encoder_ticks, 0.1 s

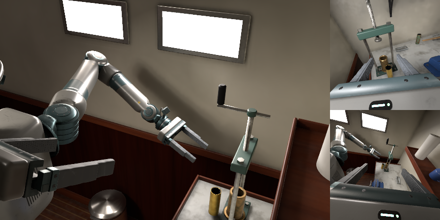R joints 93 30 -23 116 -68 89 13, 425 -51 1589, 13 86 -49, 99 -10 8, 128. L joints 77 117 -106 128 -55 -5 -49, 443 560 1157, 92 -15 -37, -17 -98 -4, 86. Torso joints 860. Camera 738 -344 1921, -38 77 -52, 90 44 0
3107,2389,1787,3369,1270,3055,2200,128,2927,3382,838,3509,1417,1989,1494,86,860

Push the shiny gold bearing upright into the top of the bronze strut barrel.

3107,2389,1787,3369,1270,3055,2200,128,2761,3296,858,3502,1505,1839,1446,86,860
